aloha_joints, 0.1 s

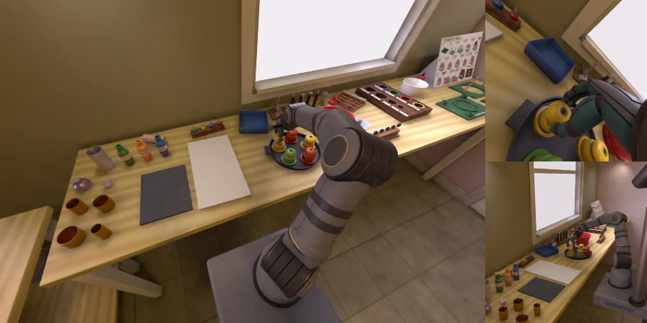R joints -111 -27 -133 99 -28 27 10, 514 -235 89, 0 0 -100, 94 -35 0, 39, tips 11 13 104, 20 64 106, 5 64 105. Torso joints 494. Base. Camera 12 130 613, 61 -24 -76, -36 -93 0
[-1.929, -0.473, -2.317, 1.731, -0.496, 0.470, 0.171, 0.48, 0.011, 0.013, 0.104, 0.020, 0.064, 0.106, 0.005, 0.064, 0.105, 0.494, 0.000, 0.000, 0.000]

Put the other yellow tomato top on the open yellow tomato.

[-1.939, -0.525, -2.333, 1.694, -0.585, 0.464, 0.252, 0.29, 0.012, 0.021, 0.103, 0.020, 0.060, 0.105, 0.005, 0.060, 0.104, 0.494, 0.000, 0.000, 0.000]
